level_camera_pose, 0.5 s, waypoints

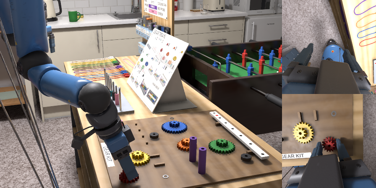R -45 487 782, 32 94 12, 33 0 -94, 45. L -516 370 1759, 0 100 0, 95 0 -32, 94. Base. Camera 524, -1 34 94, 100 3 0
R489622445532594512533500406045 L371592690500600500595500468094 B500500500

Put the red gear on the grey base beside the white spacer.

R489622445532594511533500405000 L371593690
